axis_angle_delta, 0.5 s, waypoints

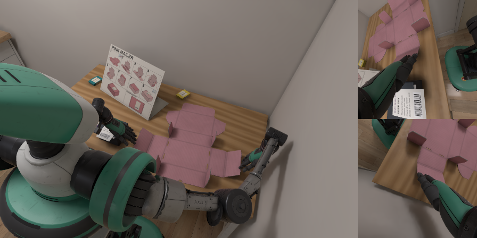R 419 -600 105, -11 -59 -80, 15 79 -60, 27, tips 56 103 74, 26 144 97, -3 148 108, -17 145 97, -40 124 84. L 319 99 73, -14 30 -94, -42 85 33, 27, tips 55 -104 75, 27 -143 97, -2 -148 107, -17 -145 97, -40 -125 83. Base. Camera -160 -376 937, 64 20 -74, 37 -93 6

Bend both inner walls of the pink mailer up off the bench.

right position: 0.2 0.4 -0.3; rotation: 0.68 0.43 0.60 1.5; gripper: 3.4; thumb: 0.1 0.0 0.0; index: 0.0 0.1 -0.1; middle: 1.0 1.5 -2.0; ring: 0.0 -0.1 0.0; little: 0.0 0.0 0.0
left position: 0.1 -0.4 -0.1; rotation: -0.61 0.10 -0.79 0.8; gripper: 3.3; thumb: 0.0 0.0 0.0; index: 0.0 0.0 0.0; middle: 1.0 -1.4 -1.9; ring: 0.0 0.1 0.1; little: 0.0 0.0 0.0
